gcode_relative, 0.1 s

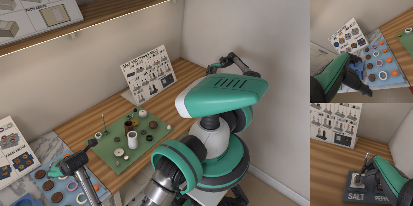R 427 -667 99, 3 41 -91, 99 -14 -3, 0, tips 15 40 125, 16 56 125, 7 44 65, -10 42 57, -22 42 52. L 342 480 239, 0 0 -100, -96 -26 0, 96, tips 15 12 123, 21 -106 124, 4 -106 125, -13 -107 122, -28 -104 102. Base. Camera -231 600 1037, 52 -55 -65, -73 -69 0

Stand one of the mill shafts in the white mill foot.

T1 G91 G1 X1.8 Y1.6 Z-2.2 A-2.1 B2.2 C-0.5 S0.0
